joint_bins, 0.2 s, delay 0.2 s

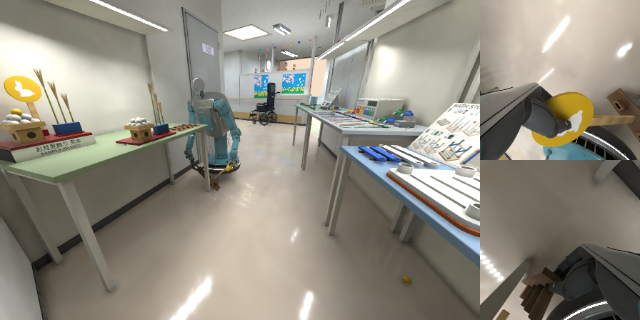R joints 32 4 -43 48 41 -48 88, 356 -5 227, -27 84 -47, 11 -46 -88, 7, tips 14 32 124, 20 53 125, 5 56 125. L joints 5 18 28 76 33 -102 71, 223 381 330, -14 -86 -49, 53 -49 70, 3, tips 17 -35 124, 22 -54 127, 3 -53 125. Torso joints 20. Base. Camera 1389 1542 1036, -70 -62 -37, -66 75 -1

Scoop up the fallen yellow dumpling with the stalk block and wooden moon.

128 128 128 128 128 128 128 0 128 128 128 129 126 127 128 128 128 127 128 129 129 129 127 127 0 128 128 128 128 129 127 128 128 128 128 128 128 128
